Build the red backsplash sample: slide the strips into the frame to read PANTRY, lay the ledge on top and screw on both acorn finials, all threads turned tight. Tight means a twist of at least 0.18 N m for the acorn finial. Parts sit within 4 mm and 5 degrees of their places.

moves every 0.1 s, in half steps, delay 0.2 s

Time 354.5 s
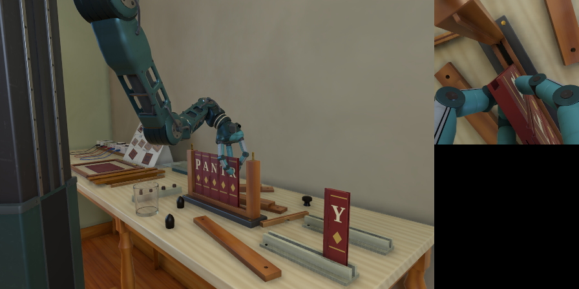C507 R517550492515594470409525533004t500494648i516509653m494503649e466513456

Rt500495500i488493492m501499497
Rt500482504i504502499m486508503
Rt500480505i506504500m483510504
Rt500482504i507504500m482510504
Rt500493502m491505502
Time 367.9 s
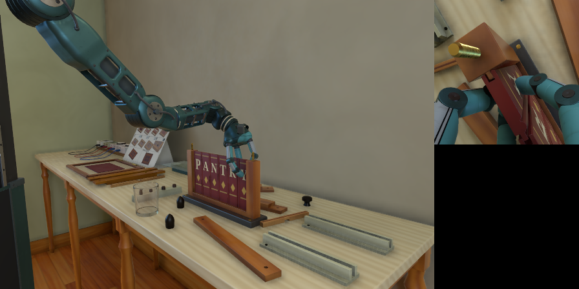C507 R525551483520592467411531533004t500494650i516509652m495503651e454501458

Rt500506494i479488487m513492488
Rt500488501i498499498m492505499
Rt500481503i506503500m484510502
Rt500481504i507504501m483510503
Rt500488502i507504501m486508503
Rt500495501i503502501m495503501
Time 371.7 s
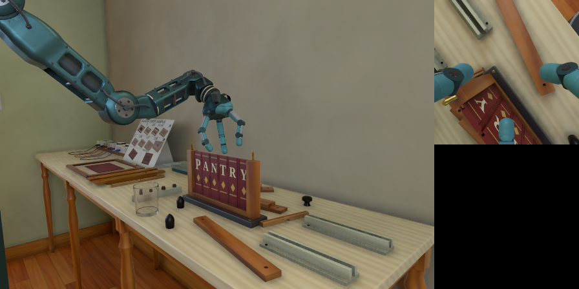C507 R509528468515592465415531543078t500453653i541524653m459523653e438498453

R497518484505500503500
R501540470510502505500
R508562458513502508500
R513584441518504511500
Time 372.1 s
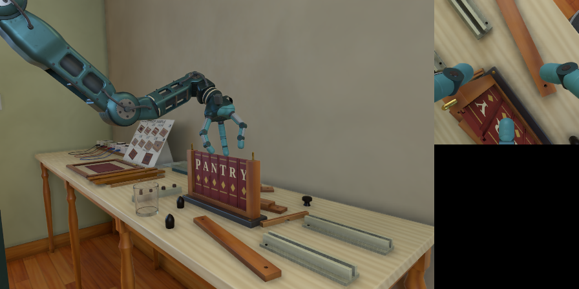C507 R509529466514593467415529544078t500453653i541524653m459523653e438499452

R514598431523504514500
R510602426527504513500
R506600427528502510500
R504588434525502507500
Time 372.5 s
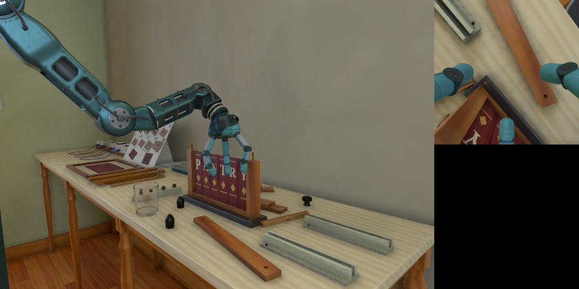C507 R511545456507597478414517549078t500453653i541524653m459524653e437505442

R504572444520502504500
R503550461513502502500
R501532477509502501500
R501514491
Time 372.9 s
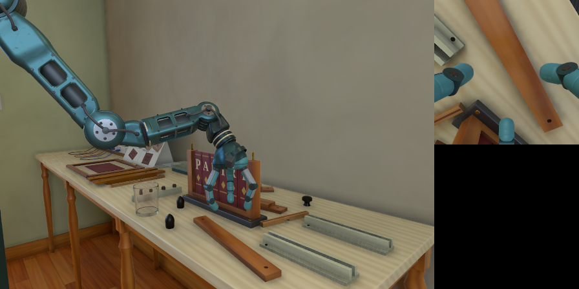C507 R512564442501600496415503552078t500453653i541524653m459524653e435511430

hold
hold
hold
R500510500
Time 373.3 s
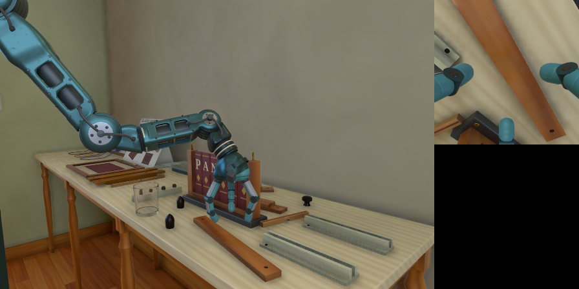C507 R512568440500600500415500553078t500453653i541524653m459524653e435512427

R500524500
R498546501
R500560500500498500500
R500562500
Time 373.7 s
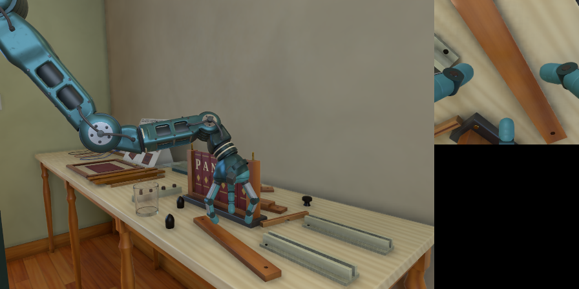C507 R512570440500600499415500553078t500453653i541524653m459524653e435512427

R500552500
R500538500
R498526501t500503500i498499500m502499500
R500512500t500509500i493496500m507496500
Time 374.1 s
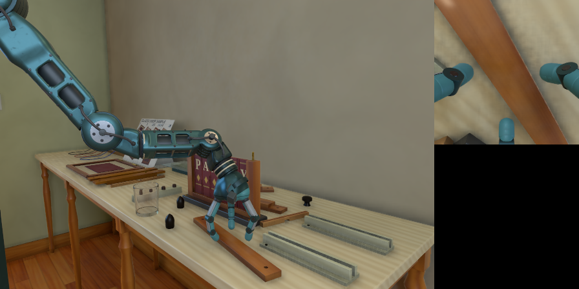C507 R512583440500600499415500552078t500453653i541524653m459524653e436511428

R500504500t500512500i490494500m510494500
Rt500507500i493496500m507496500
Rt500504499i495497499m505497499
Rt500505498i493496498m507496498
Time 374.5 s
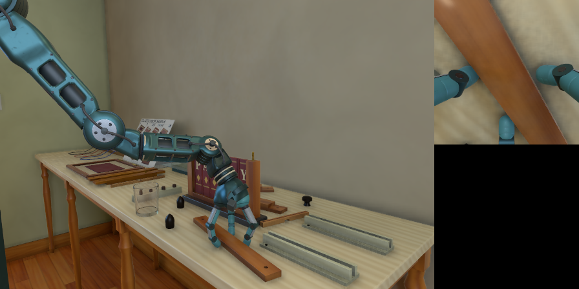C507 R512585440500600500415500552064t500460653i535520653m464520653e437511428

Rt500508498i490494497m510494497
R500488500t500507498i490494497m508495497
R500476500t500509498i487492496m510495497
R501464504
R499454509
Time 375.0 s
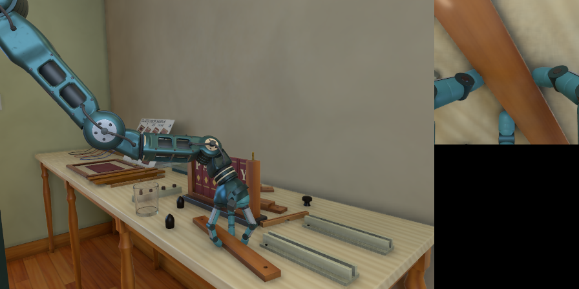C507 R512585440500600499415500552055t500466652i533519652m470517651e436511428

R501440529499500498500
R501426550
R499412571499496496500
R494404581501494496500
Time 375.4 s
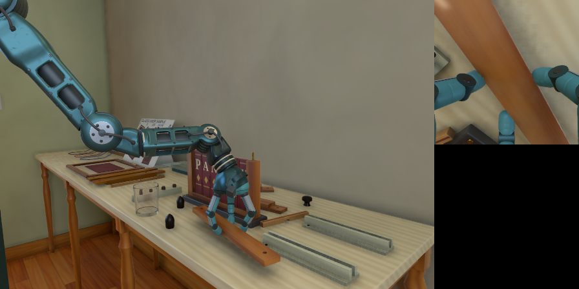C507 R512576442500600499415501552053t500467652i533519652m471517651e435512428

R489400585502492499500
R486396584499490504500
R486396584494490514500
R490400587490492522500
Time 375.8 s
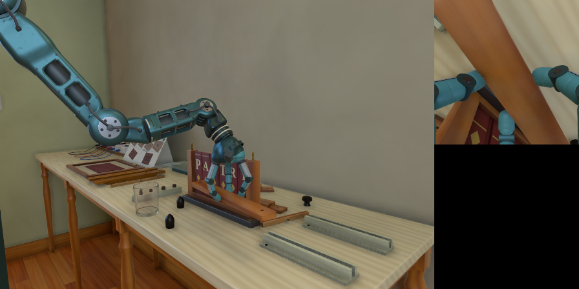C507 R510554460503600500413502549053t500467652i533519652m471516651e437507438

R493408592487494525500
R497416597486494523500
R495422604493494511500
R492430607501494497500
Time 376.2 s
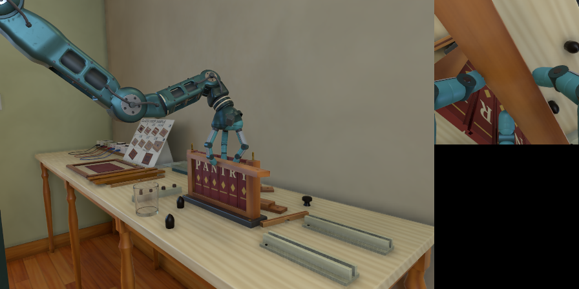C507 R508535478489599492410493544053t500467652i533519652m471516651e448486455

R487456600510492486500
R486480588517490480500m509497498
R488506561517490482500m509497498
R492516534513492488500m508497498
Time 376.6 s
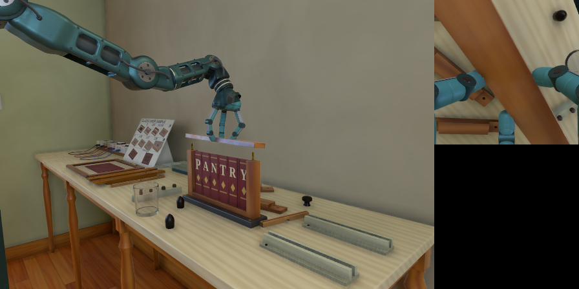C507 R507523497490599492408494540053t500467652i533519652m471516651e449474465

R496514514506496494500m508497497
Rm508497497
Rm509497497
Rm508497498
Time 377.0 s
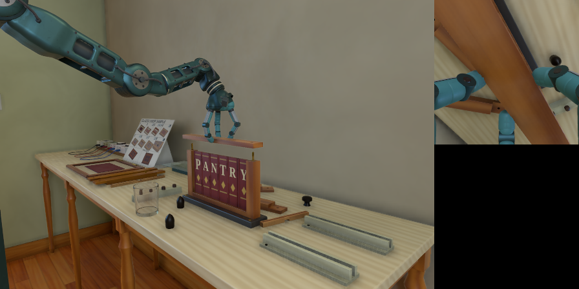C507 R506525506500600500406500534052t500467652i533519652m472516651e444479466

R499500498m508498498
Rm508498498
Rm508498498
R501500497m509498498
Rm509498498
